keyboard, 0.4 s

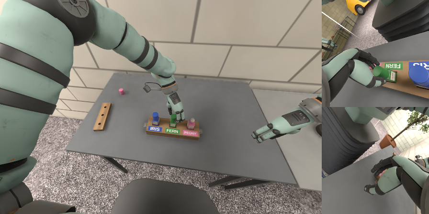R 322 354 154, -1 100 0, -99 -1 -11, 34, tips 12 16 105, 20 62 105, 5 63 105. L 49 422 282, -1 100 1, -58 -1 82, 32, tips 12 -17 104, 20 -62 105, 5 -62 105. Base. Head 8 45. Camera 526, -1 78 62, 100 2 0

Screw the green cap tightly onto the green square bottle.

L> d1 q46 l1
